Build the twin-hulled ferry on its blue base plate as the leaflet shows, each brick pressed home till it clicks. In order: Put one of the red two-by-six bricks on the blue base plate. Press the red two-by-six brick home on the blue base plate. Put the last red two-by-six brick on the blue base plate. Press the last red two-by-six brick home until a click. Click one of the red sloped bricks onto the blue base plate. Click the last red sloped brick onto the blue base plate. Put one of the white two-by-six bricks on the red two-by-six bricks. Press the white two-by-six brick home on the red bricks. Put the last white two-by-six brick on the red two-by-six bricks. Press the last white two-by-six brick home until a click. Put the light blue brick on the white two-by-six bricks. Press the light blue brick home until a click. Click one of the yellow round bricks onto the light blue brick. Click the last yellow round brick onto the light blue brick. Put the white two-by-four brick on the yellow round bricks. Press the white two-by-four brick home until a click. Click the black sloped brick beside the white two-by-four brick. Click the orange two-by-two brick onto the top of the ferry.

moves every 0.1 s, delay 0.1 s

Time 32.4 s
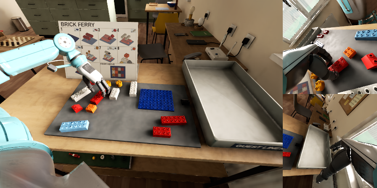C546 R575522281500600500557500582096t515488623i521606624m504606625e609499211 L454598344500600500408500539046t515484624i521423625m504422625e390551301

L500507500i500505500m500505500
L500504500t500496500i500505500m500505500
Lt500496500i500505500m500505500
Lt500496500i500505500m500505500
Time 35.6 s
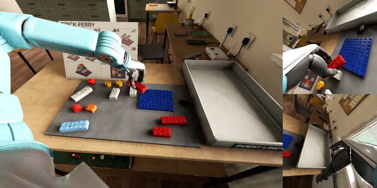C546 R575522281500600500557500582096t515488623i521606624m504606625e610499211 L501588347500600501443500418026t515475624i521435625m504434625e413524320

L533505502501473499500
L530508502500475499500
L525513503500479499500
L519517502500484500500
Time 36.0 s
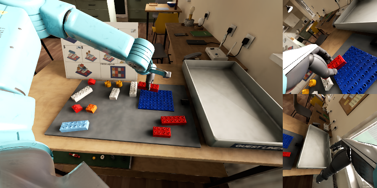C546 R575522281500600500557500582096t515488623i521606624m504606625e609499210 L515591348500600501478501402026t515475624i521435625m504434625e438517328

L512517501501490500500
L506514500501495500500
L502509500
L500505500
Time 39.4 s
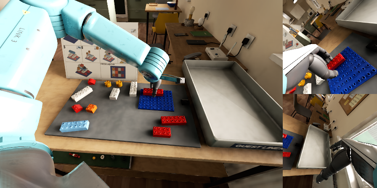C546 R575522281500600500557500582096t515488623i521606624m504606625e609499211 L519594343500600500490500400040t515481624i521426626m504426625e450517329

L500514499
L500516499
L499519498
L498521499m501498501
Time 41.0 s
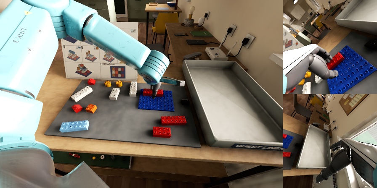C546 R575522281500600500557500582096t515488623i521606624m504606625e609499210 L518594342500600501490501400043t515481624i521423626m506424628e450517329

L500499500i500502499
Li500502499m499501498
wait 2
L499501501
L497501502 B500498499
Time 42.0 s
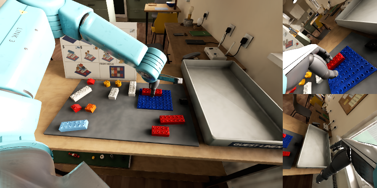C546 R575522281500600500557500582096t515488623i521606624m504606625e609499211 L517594343500600500490500400041t515481624i521426625m504425625e447516329

L487500508500498500500 B498491494
L485500508 B498490493
L484500509500498500500 B497489492
L482500511 B497488491
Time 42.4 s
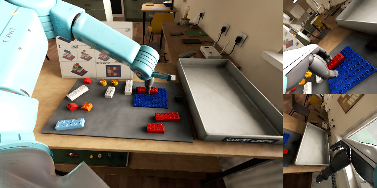C546 R575522281500600500557500582096t515488623i521606624m504606625e609499211 L511594347500600500493500400041t515481624i521426625m504425625e442517329

L480500512500498500500 B497486490
L479500512500498500500e477508497 B497486490
L479500512500498501500 B497485490
L477501512500498501500 B497485490
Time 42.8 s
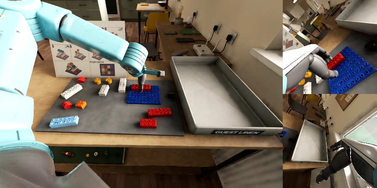C546 R575523281500600500557500582096t515488623i521606624m504606625e609499211 L503594352500600500495500400041t515481624i521426625m504425625e433519327

L476500512501497500500 B497484489
L476500512 B497484489
L476500513500498500500 B497484489
L476500513500497500500 B497485489
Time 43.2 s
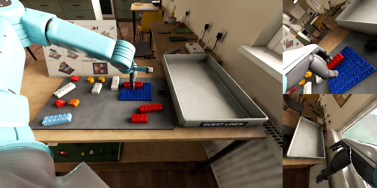C546 R575523281500600500557500582096t515488623i521606624m504606625e609499211 L493594357500600500499500400041t515481624i521426625m504425625e423522325

L476500512 B497485489
L477501511500498500500 B497485489
L478500510500498500500 B497485490
L478500510500498501500 B497486490
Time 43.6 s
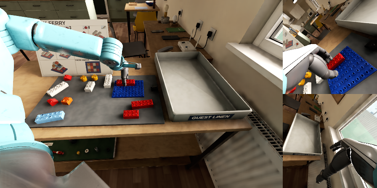C546 R575523281500600500557500582096t515488623i521606624m504606625e610499211 L483594362501600500502500400041t515481624i521426625m504425625e414526321

L479500509500498500500 B497487491
L481500508500498500500 B497488492
L483500508500498500500 B498489492
L485500507 B498490493
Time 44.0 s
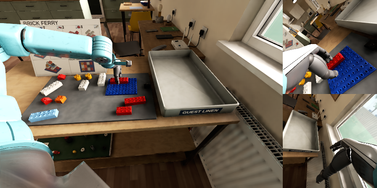C546 R575523281500600500557500582096t515488623i521606624m504606625e609499211 L474594366500600500505500400041t515481624i521426625m504425625e407529317

L487501506500499500500 B498492494
L489500505500498500500 B499493495
L491500504 B499494496
L494501502 B499496497
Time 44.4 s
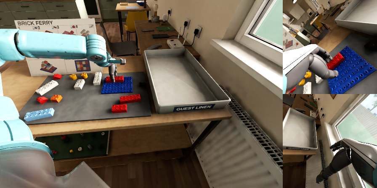C546 R575523281500600500557500582096t515488623i521606624m504606625e610499211 L468594369500600500507500400041t515481624i521426625m504425625e403532315

L496500501 B499498498
L497500501
hold
hold
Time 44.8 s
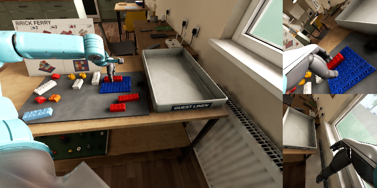C546 R575523281500600500557500582096t515488623i521606624m504606625e610499211 L466594369500600500507500400041t515481624i521426625m504425625e402533314

hold
L506495493500499500500t500502500i500497500m500497500
L513491484500498500500t500507500i500493500m500493500
L521490475500497500500i500493500
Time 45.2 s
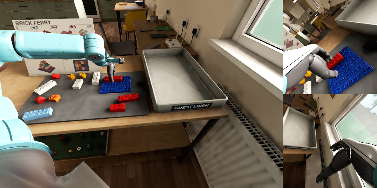C546 R575523281500600500557500582096t515488623i521606624m504606625e610499210 L468593367500600500508500400043t515482624i521424625m504424625e402533314

L527494468500496500500
L531499463500495500500
L532503462500495500500
L529505466499496500500
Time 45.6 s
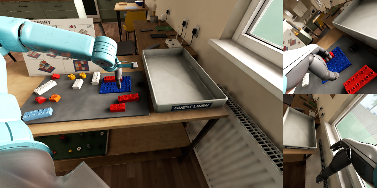C546 R575523281500600500557500582096t515488623i521606624m504606625e609499211 L479591353500600501515501401054t515488624i521418625m504419625e410525319

L524507472499497500500e534490514
L517509480500497500500
L511509486
L506506494
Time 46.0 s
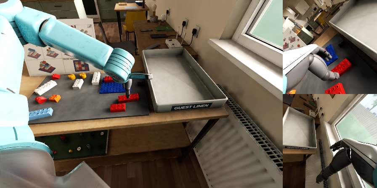C546 R575523281500600500557500582096t515488623i521606624m504606625e609499211 L488594342500600501520501402055t515488624i521418625m504419625e425520325

L502502498499500500500
hold
hold
hold
L500505501t500494500i500505500m500505500
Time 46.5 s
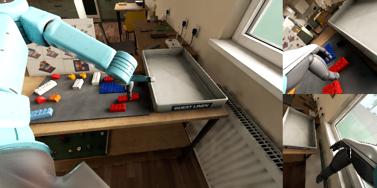C546 R575523281500600500557500582096t515488623i521606624m504606625e610499211 L489595341500600500520500402055t515488624i521418625m504419625e427520326

L499509500
L499513500t500494500i500505500m500505500
L500514500t500496500i500505500m500505500
L500511500t500496500i500505500m500505500
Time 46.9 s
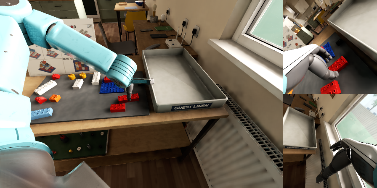C546 R575523281500600500557500582096t515488623i521606624m504606625e610499211 L489599341500600500520500402045t515483624i521423625m504423625e428521326

L500507500t500496500i500505500m500505500
L500503500t500496500i500505500m500505500
Lt500496500i500504500m500505500
Lt500496500i500504500m500505500
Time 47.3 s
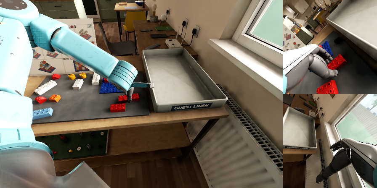C546 R575523281500600500557500582096t515488623i521606624m504606625e610499211 L489602341500600500520500402034t515478624i521429625m504429625e429522327

Lt500496500i500504500m500505500
Lt500501500i500505500m500499500
Lt500495499i500502499m500501499
Lt501486496i500507498m500504498
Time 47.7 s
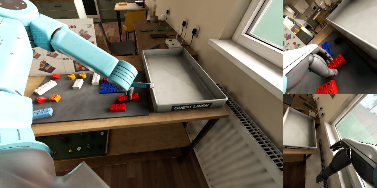C546 R575523281500600500557500582096t515488623i521606624m504606625e610499211 L489602341500600500520500402029t515477625i521433626m504433626e429522327

Lt502476493i499511496m500507497
Lt502476493i499514496m500508498
hold
hold
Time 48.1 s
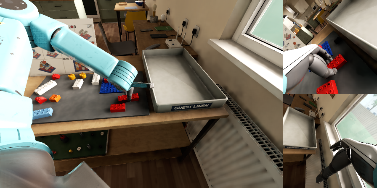C546 R575523281500600500557500582096t515488623i521606624m504606625e610499211 L489602341500600500520500402026t515474624i521433625m504433625e429522327

Lm500508497
L500499500
L500489500
L498478502
L487475511501502500500
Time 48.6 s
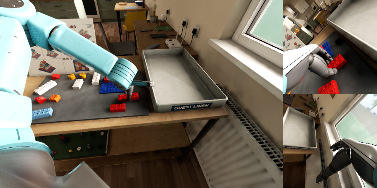C546 R575523281500600500557500582096t515488623i521606624m504606625e609499211 L489599341500600500520500402026t515474624i521433625m504433625e429521327

L474479521501504500500
L464489530500506500500
L460498533500507500500
L463506530501506500500
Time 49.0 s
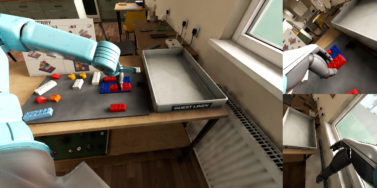C546 R575523281500600500557500582096t515488623i521606624m504606625e610499211 L478592351500600500513500401026t515474624i521433625m504433625e412524320

L470511524501505500500
L482513515
L492513507501501501500
L498510502
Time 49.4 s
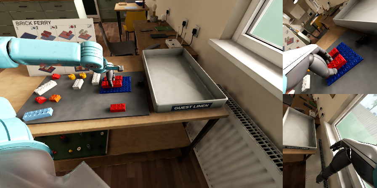C546 R575523281500600500557500582096t515488623i521606624m504606625e610499211 L467596360501600501507501400026t515474624i521433625m504433625e399535312

L499505501
L500502500
L500501500
hold
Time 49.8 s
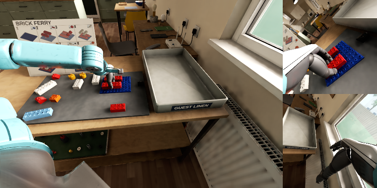C546 R575523281500600500557500582096t515488623i521606624m504606625e610499211 L466599360500600501507501400026t515474624i521433625m504433625e399536312

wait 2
L501500499
L501501499500501501500
L501503500t501478493m501508497
L501503500
L500503500e500503501
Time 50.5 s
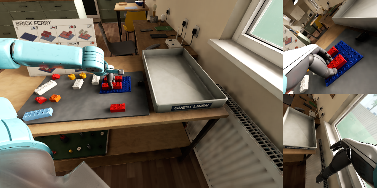C546 R575523281500600500557500582096t515488623i521606624m504606625e610499211 L467599360499600501506501400026t515474624i521433625m504433625e400535313

L500503500e499504500
L500504500
L500504499
hold
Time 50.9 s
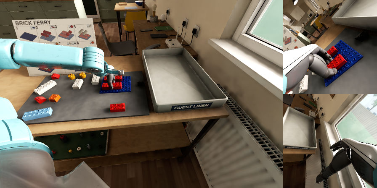C546 R575522281500600500557500582096t515488623i521606624m504606625e609499211 L467599360499600502506502400026t515474624i521433625m504433625e400536313

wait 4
L500502500t500489498i500507498m500504499
L500501500t501500500i500501500m500501500
L500500500t500501500i500499500m500499500
L500499500t500501500i500498500m500498500
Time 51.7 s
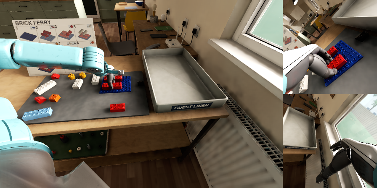C546 R575522281500600500557500582096t515488623i521606624m504606625e609499211 L467599360499600502506502400027t515475624i521433625m504433625e400536313

L500494499t500501500i500498500m500498500
L500490499t500502500i500497500m500497500
L500487497499499499500t500504500i500496500m500496500
L500487493i500496500m500496500
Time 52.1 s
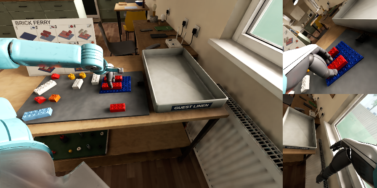C546 R575522281500600500557500582096t515488623i521606624m504606625e609499211 L467596360499600501506501400033t515477624i521429625m504429625e399536312

L501493486
L502499481
L502505486
L501509495
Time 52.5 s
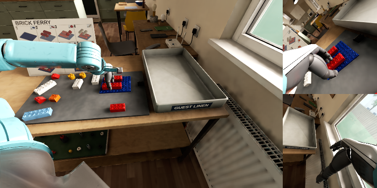C546 R575522281500600500557500582096t515488623i521606624m504606625e609499211 L467594354500600501507501400039t515480624i521426625m504426625e398537311

L500514499499500500500
L500517499
L500518498m500499501
L499521497i501498501m500498502
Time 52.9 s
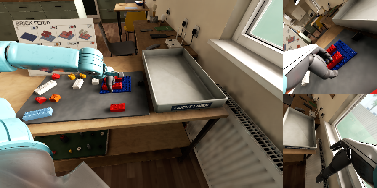C545 R575522281500600500557500582096t515488623i521606624m504606625e609499211 L468597354500600503507503400038t515480624i521428625m504427624e398537312

L499520497i501497501
L499518495i501496501m501496503
L499517494i501495501
L499517494
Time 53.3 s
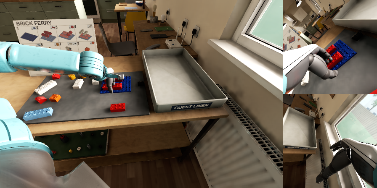C545 R575523281500600500557500582096t515488623i521606624m504606625e610499211 L468598354500600505507505400039t515480624i521427625m504426624e399537312

L499517494m501497503
L499516495m501498503
L499509498i501498501m501499504
L499501501
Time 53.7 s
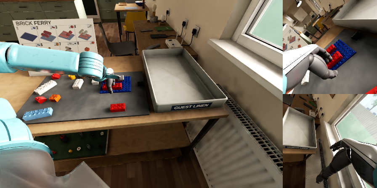C545 R575522281500600500557500582096t515488623i521606624m504606625e609499211 L468598353500600505507505400041t515480624i521424625m504424624e399537312

L499494502i501499501
L500489502i500500501m500500502
L500490502i500502500
L500495501i499502499m499502498
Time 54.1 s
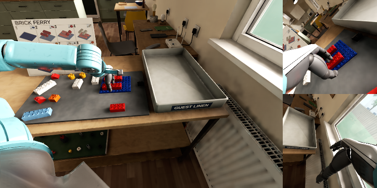C546 R575522281500600500557500582096t515488623i521606624m504606625e609499210 L467594353500600500507500400042t515481624i522423626m505424628e398537311

Li499502499
hold
Lm500500499
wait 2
L490495499500497500500t500506500i500495500m500494500
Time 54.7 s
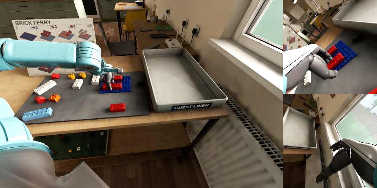C546 R575522281500600500557500582096t515488623i521606624m504606625e609499210 L467594353500600500507500400040t515481624i521426625m504426625e398537311

L479490497500493500500t500508500i500493500m500492500
L467490494500489500500t500507500
L458493492500486500500e480538472
L451496491500484500500e482543466
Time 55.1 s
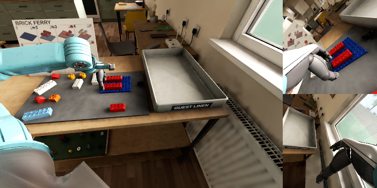C546 R575522281500600500557500582096t515488623i521606624m504606625e609499210 L457590351501600500519500402054t515488624i521419625m504418625e393545305

L446498491500483501500i500499500
L446499491500482501500
L445500491499482501500
L445501491499482501500e490514465
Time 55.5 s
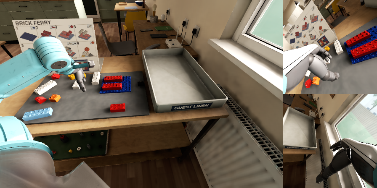C546 R575523281500600500557500582096t515488623i521606624m504606625e609499210 L435589348501600500543500410055t515488624i521418625m504418625e387564290

L445501491500482501500e488500465
L445501491500482501500e488495465
L445502491500482501500e491497467
L446504491500482501500e495499472
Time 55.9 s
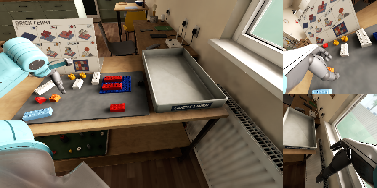C546 R575522281500600500557500582096t515488623i521606624m504606625e609499211 L411590344501600500565499424055t515488624i521418625m504418625e382567275

L449505492500483501500
L455506493500485501500
L463508494500488501500
L474510496500491501500
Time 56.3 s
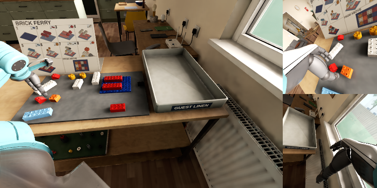C546 R575523281500600500557500582096t515488623i521606624m504606625e609499211 L390592340501600500581499441055t515488624i521418625m504418625e381569264

L483510497500494501500
L491506499
L497502499
hold
